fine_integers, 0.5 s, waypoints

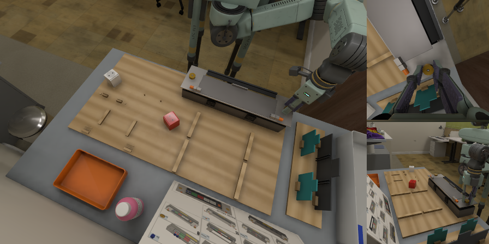R 529 292 110, 1 0 -100, -82 57 -1, 24. Base. Camera 920 -17 624, -42 -7 -90, -24 97 4
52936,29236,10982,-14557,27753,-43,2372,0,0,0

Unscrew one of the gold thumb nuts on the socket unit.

52941,29251,10986,-27186,15728,-35,2083,4,0,1
